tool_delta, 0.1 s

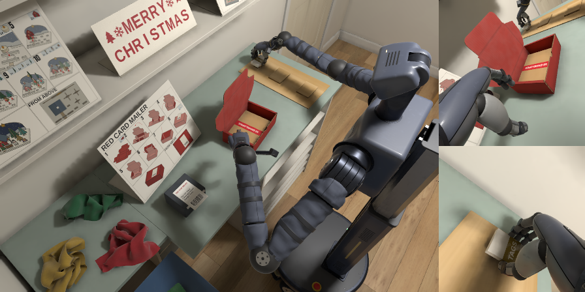R 212 1129 1452, -8 99 7, -75 -11 65, 45, tips 16 15 124, 21 75 125, 4 76 126, -13 76 122, -28 71 109. L 86 1020 767, -2 97 26, 7 26 -96, 72, tips 15 -4 125, 24 -91 125, 7 -91 125, -10 -40 66, -21 -39 60. Base. Camera 2033, 0 79 61, 100 0 0

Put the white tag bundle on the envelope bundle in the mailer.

R515483471500501498485t500518497i500489498m500494499r500497500l500500500 L500501500500500500501t500500500i500500500m500500500r500500500l500500500 B500500500
